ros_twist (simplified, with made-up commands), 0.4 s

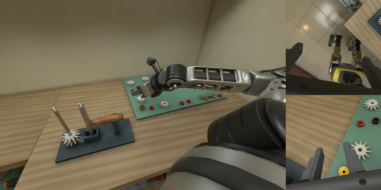R 416 -350 976, 78 8 -62, 10 -99 -1, 37. L 366 233 1301, 0 0 -100, 0 -100 0, 110. Base. Head -46 37. Camera 101 -62 1271, 56 -57 -60, -72 -70 0

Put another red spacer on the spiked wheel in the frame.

right_twist: {linear: {x: -0.116, y: -0.091, z: -0.098}, angular: {x: -0.01, y: -0.01, z: 0.08}}
right_gripper: {position: 0.037}
left_twist: {linear: {x: 0.000, y: 0.000, z: 0.000}, angular: {x: 0.00, y: 0.00, z: 0.00}}
left_gripper: {position: 0.110}
cmd_vel: {linear: {x: 0.000, y: 0.000}, angular: {z: 0.000}}
head: {pan: 0.00, tilt: 0.00}
